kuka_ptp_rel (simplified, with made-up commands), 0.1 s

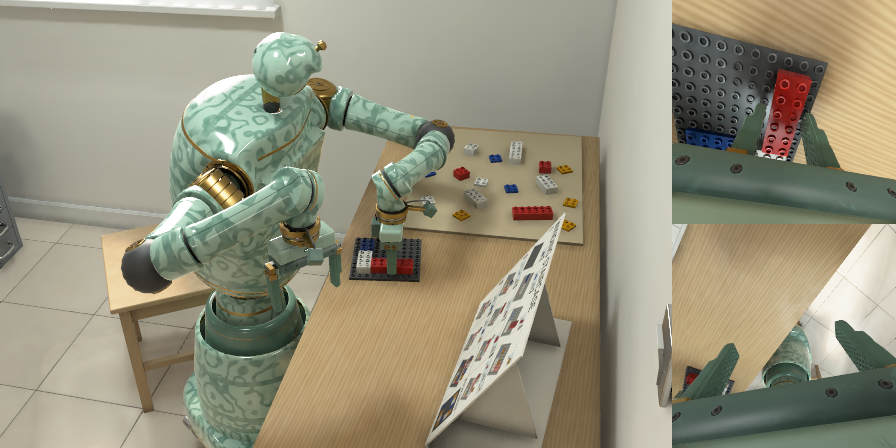R joints 152 79 -108 112 -130 148 -170, 404 -411 234, 1 0 -100, -55 -83 -1, 110. L joints 92 10 -82 107 -142 122 72, 414 -21 30, 0 0 -100, 31 -95 0, 41. Torso joints 207. Base. Camera 971 -1417 1144, -37 74 -56, 91 42 -5

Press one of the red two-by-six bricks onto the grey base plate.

L: PTP_REL {A1 0.25, A2 0.05, A3 0.16, A4 0.12, A5 0.19, A6 0.20, A7 -0.03}
